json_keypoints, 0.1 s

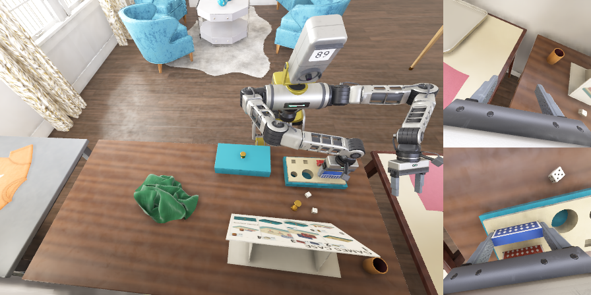R 402 137 839, 0 -1 -100, -7 -100 1, 91. L 525 337 938, 70 9 -71, 13 -99 1, 78. Base. Camera 823 -310 1674, -57 -6 -82, -2 100 -6
{"right": {"points": [401.7, 137.9, 958.9, 405.5, 192.2, 838.5, 397.8, 81.9, 839.3]}, "left": {"points": [440.6, 326.4, 1023.1, 531.4, 288.3, 938.7, 518.4, 385.8, 938.0]}, "base": [0.0, 0.0, 0.000]}

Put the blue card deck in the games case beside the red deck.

{"right": {"points": [401.7, 137.9, 959.2, 406.6, 199.7, 838.7, 396.6, 74.5, 839.6]}, "left": {"points": [440.4, 326.1, 1023.2, 531.2, 288.1, 938.8, 518.1, 385.6, 938.1]}}
